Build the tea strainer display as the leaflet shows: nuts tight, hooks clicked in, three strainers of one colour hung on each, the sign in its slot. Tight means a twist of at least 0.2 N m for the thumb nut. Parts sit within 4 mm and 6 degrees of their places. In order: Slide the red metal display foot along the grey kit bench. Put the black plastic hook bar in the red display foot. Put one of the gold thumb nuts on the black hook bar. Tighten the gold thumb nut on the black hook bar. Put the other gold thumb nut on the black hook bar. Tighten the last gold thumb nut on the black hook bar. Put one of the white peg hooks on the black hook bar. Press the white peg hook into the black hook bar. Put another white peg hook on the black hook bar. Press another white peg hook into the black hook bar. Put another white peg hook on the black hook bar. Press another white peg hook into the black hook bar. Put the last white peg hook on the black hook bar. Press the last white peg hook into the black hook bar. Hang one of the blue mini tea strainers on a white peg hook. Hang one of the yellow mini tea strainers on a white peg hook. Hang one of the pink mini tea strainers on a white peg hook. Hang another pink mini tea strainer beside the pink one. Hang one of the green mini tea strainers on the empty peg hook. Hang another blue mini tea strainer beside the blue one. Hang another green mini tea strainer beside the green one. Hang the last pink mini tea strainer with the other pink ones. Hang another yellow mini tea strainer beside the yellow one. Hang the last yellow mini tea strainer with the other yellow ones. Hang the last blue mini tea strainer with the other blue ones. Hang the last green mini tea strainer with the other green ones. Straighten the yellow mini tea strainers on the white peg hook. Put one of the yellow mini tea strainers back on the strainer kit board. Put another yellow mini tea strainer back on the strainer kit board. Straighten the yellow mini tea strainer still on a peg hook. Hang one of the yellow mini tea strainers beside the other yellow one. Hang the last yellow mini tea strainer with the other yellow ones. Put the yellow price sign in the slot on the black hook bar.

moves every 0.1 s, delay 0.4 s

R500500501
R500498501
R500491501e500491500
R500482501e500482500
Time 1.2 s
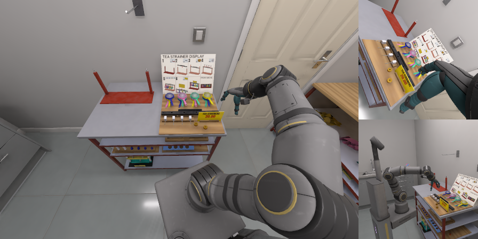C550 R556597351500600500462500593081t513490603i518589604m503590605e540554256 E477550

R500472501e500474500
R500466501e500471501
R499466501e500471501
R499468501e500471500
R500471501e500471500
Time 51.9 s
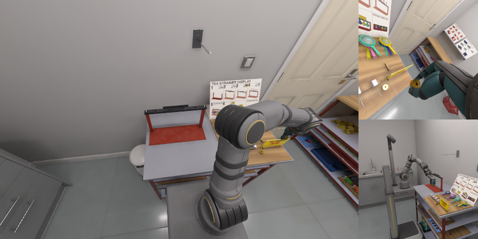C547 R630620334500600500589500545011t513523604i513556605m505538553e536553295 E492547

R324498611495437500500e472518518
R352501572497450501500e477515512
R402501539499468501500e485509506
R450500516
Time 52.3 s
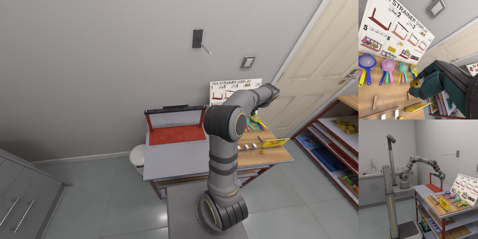C547 R599617377506600493550503586011t513523604i513556605m505538553e531559301 E492547

R482499506500494501500
hold
hold
R501500500
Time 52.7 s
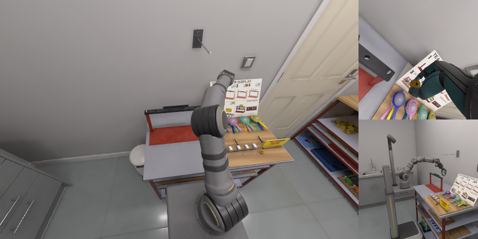C547 R556618400511599493501507600011t513523604i513556605m505538553e523564306 E492547

hold
hold
hold
R501499499
hold
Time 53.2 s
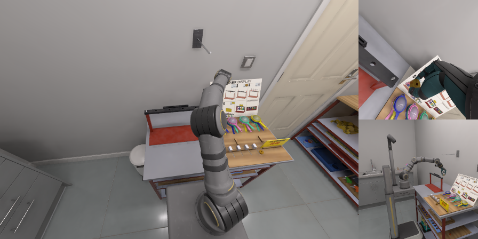C547 R553618401510599493498507600011t513523604i513556605m505538553e522564306 E492547

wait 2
R501500500
hold
R500500500
R487500504500496500500
R455501510501486501500
R407502516501472503500
R353502515502456505500
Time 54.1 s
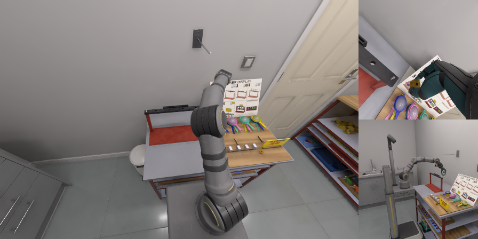C547 R553617401510599493498507600011t513523604i513556605m505538553e523564306 E492547

R309498501501443506500
R287492477501436507500
R297486455500437507500
R334482445499447507500
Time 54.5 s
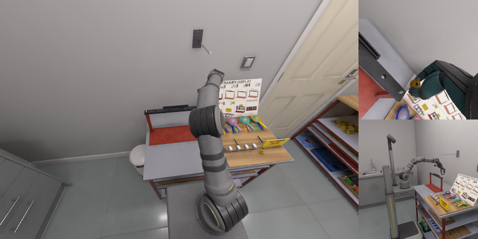C547 R537618405509599496481506598011t513523604i513556605m505538553e521565306 E492547

R383483450499461506500
R430487465499475504500
R465492481
R487496492
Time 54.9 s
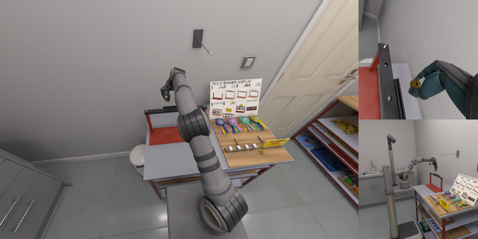C547 R474616399505600501425503566011t513523604i513556605m505538553e513569307 E492547

hold
hold
hold
hold
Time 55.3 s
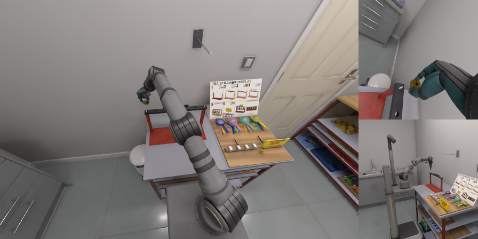C547 R450612388501600501410501543011t513523604i513556605m505538553e507574308 E492547

hold
R501508500
R501517500
R501524500499500501500
R501524500
R501517500
hold
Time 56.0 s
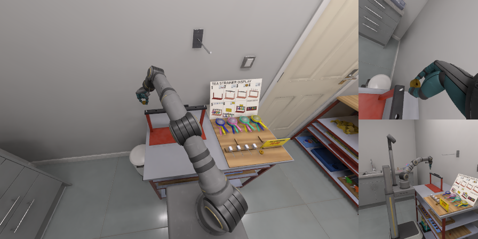C547 R450612388500600500409500542011t513523604i513556605m505538553e507574308 E492547

hold
hold
hold
hold
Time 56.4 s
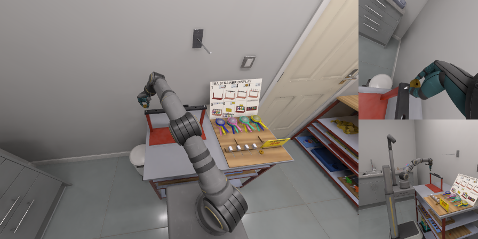C547 R450620387500600500409500542011t513523604i513556605m505538553e506574308 E492547

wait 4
R501498501
hold
hold
hold
R501500500
R501502499501500500500
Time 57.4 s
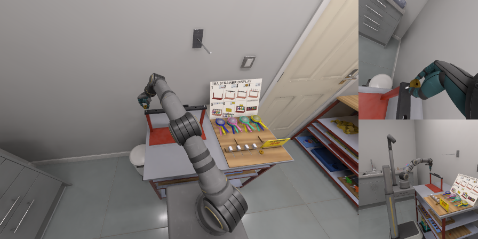C547 R450620388500600500409500542011t513523604i513556605m505538553e506574308 E492547

R501504499
R501506499
R501507499501500500500t500510498i502488497
R501507500
R501507499
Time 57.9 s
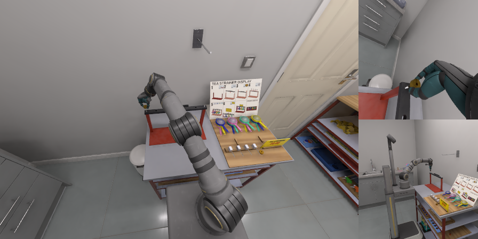C547 R450620388500600500409500542011t513523604i513556605m505538553e506574308 E492547

R501507500
R501508500
R501507500
R501507500
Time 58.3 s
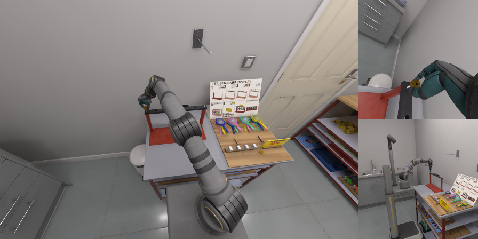C547 R450623387500600501409499542011t512522604i513555605m505538553e506573307 E492547

R501505500
hold
hold
hold
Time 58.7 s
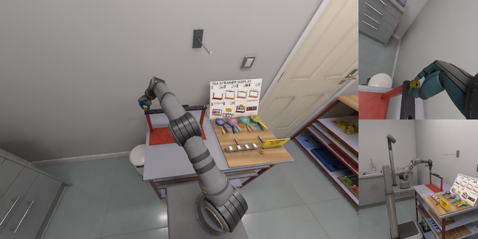C547 R450625387500600501409499542012t512522605i514555605m505538553e506573307 E492547

Rt501506499i501495499m500500501
Rt500496500i500504500m500500502
Rt498495500i501505500
Rt493497500i506503500m500500502
Rt488502500i511498500m500500502
Rt486506500i513494500m500500502
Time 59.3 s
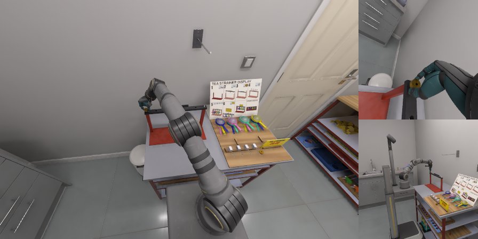C547 R450626387500600501409499542012t512522605i514555606m505538553e506573307 E492547

Rt490508500i508492500
Rt498510500i502491499m500500502
Rt507512500i496489498
Rt511513499i493488497
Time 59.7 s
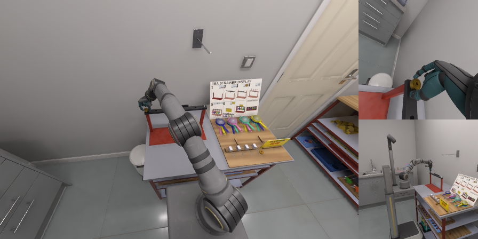C547 R450627387500600501409499542016t504519605i522558606m505538556e506574307 E492547

Rt511508499i494491497
Rt511507499i494492497
hold
Rt511508498i494492496
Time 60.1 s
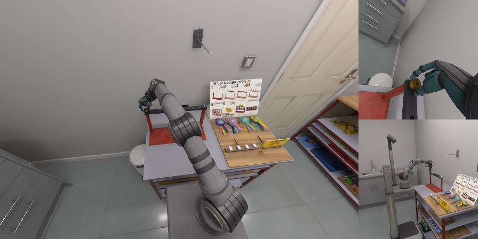C547 R450627387500600501409499542003t499527605i526549605m505538558e506574307 E492547

Rt511509497i493492496
Rt512510497i493492496
Rt512511496i494491496
Ri495489496m500500501
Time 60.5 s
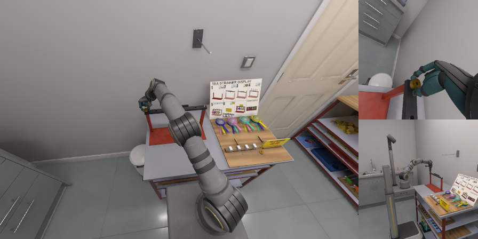C547 R450627387500600501409499542006t502525605i524550606m505538558e506574307 E492547

Rt509513496
Rt503499500i497501500
Rt501496500i499504500
Ri500505500
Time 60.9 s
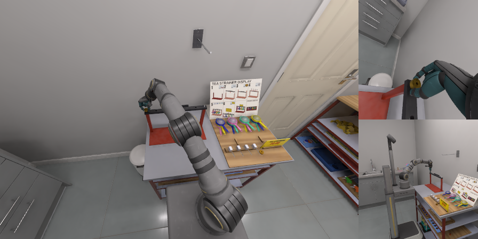C547 R450627387500600501409499542011t510522605i517554606m505538558e506574307 E492547

Rt495497500i504503500
Rt489501500i510500500
Rt485505500i514495500
Rt486508500i512493500
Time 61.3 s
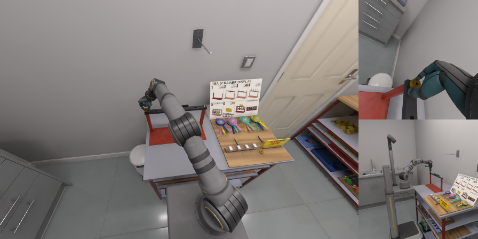C547 R450627387500600501409499542015t513520605i512557606m505538559e506574307 E492547

Rt494509500i505492500
Rt503511499i498489498
Rt510513499i493487497
Rt512508500i494490497
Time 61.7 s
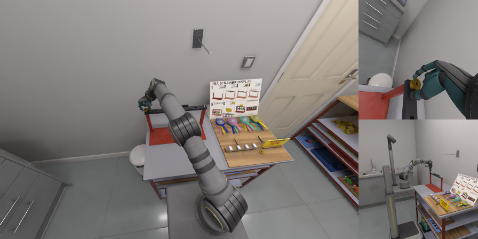C547 R450627387500600501409499542014t502520605i524557606m505538559e506574307 E492547

hold
Rt511507499i494492497
Rt511508498i494492496
Rt511509497i493492496
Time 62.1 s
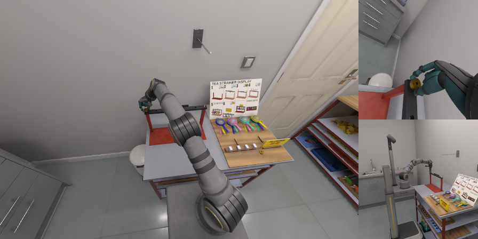C547 R450627387500600501409499542003t499528605i525549605m505538559e506574307 E492547

Rt512510497i494492496
Rt512511497i494491496
Ri495490496
Rt509513496i496489496
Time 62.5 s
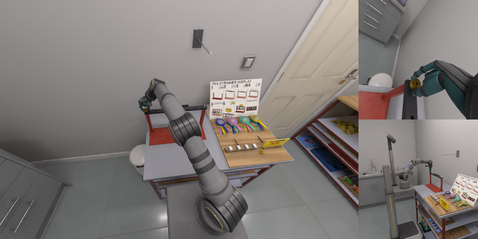C547 R450627387500600501409499542007t503524605i523551606m505538559e506574307 E492547

Rt504500500i496501500
Rt502497499i498503500
Rt501496500i499505500
Rt498497500i502503500
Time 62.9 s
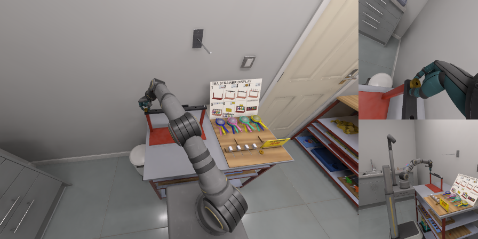C547 R450627387500600501409499542011t511522605i515554606m505538559e506574307 E492547

Rt492499500i508501500
Rt486503500i513496500
Rt485507500i513493500
Rt491509500i508492500
